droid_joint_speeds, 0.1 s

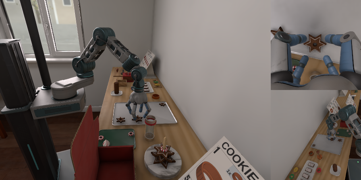R joints -35 84 39 97 0 44 -4, 469 -219 46, 0 0 -100, 71 -70 0, 70, tips 0 -45 157, 44 0 157, 0 44 157, -44 0 157. Torso joints 574. Base. Camera 190 -887 540, 33 85 -42, 94 -35 2

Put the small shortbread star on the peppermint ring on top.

[-0.01, 0.01, 0.06, 0.02, 0.00, -0.08, -0.01, 0.56, 0.000, 0.000, 0.000, 0.000, 0.000, 0.000, 0.000, 0.000, 0.000, 0.000, 0.000, 0.000, 0.000, 0.000, 0.000, 0.00]
